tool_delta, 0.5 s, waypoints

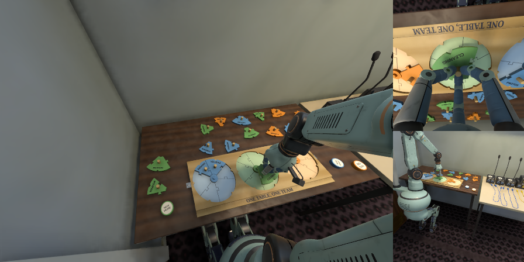R 289 505 226, -1 100 1, -93 -1 38, 7, tips 0 -13 146, 10 6 146, -9 5 146. Base. Head -13 50. Camera 1367, 0 76 65, 100 0 0

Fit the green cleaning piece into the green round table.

R498479525501500486493t500515491i480488486m520488486
